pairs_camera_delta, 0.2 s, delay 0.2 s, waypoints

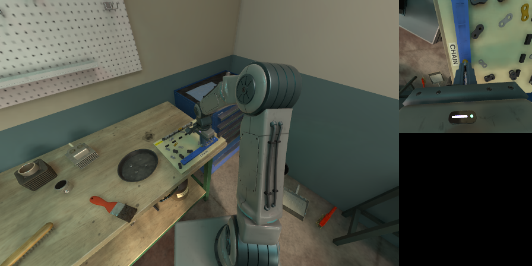R 20 56 776, 0 71 70, -68 -51 52, 4. Base. Camera 643, 0 -72 -70

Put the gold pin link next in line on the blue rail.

position x=+0 y=+1 z=+1 rotation rx=+0.0 ry=-0.1 rz=-0.1 grip=-4 | base forward=+0 left=+0 turn_left=+0.0
